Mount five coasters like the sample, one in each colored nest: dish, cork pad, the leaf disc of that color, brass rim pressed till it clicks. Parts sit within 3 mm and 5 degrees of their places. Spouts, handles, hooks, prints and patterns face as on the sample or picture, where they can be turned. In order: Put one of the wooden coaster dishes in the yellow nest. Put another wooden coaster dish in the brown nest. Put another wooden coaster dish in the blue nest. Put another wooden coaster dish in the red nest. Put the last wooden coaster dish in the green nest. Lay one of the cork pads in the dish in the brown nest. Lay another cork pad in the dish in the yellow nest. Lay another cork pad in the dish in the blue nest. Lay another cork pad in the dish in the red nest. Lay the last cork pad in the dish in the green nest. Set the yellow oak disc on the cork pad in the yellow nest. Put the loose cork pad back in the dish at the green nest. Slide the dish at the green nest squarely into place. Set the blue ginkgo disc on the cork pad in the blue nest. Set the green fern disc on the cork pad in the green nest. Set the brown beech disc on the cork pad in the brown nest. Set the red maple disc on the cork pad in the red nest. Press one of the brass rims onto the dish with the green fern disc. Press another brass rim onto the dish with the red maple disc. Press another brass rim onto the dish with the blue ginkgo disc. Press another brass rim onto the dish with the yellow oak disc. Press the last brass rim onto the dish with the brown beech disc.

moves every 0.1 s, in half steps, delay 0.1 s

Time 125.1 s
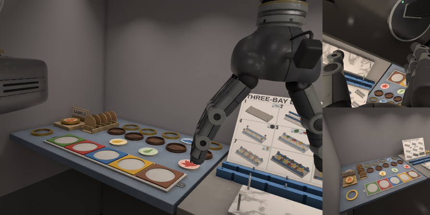C510 R540527332500600500401500516152t500408676i530590678m500590678r470590678e471391358

hold
B504500504
B513500516
B525501532
R499500509 B537502546
R499500509 B546502556
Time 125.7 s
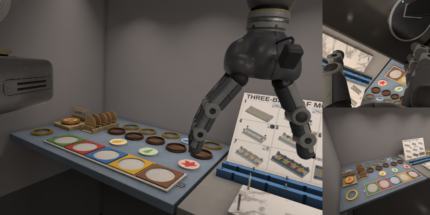C510 R540527353500600501400500507152t500408676i530590678m500590678r470590678e470391373

B552503563
B555503569
B555503568
B553503564
B547503558
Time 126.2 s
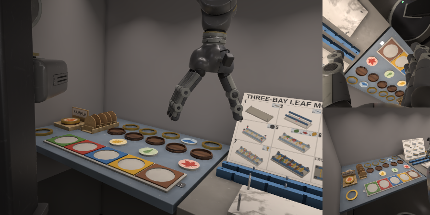C510 R530527413500600500402500482152t500408676i530590678m500590678r470590678e457391414

B538502547
B528501533
B516501518
R503500495
hold
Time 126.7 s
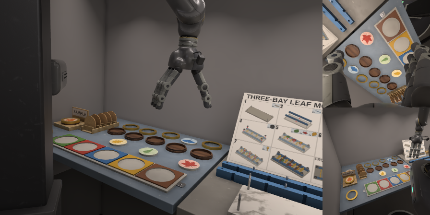C510 R522527437500600499404500471152t500408676i530590678m500590678r470590678e449391431

hold
hold
hold
hold
hold
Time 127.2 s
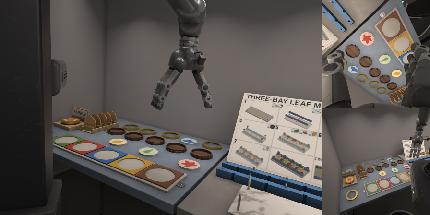C510 R522527437500600500404500471152t500408676i530590678m500590678r470590678e449391430

R498502503500498500500t500507500i500493500m500493500r500493500
R496504509500496500500t500512500i500488500m500488500r500488500
R493506517500490500500i500489500m500489500r500489500
R493510524500486500500t500509499i500490499m500490499r500490499
R490514532500482500500t500507499i500489499m500489499r500489499
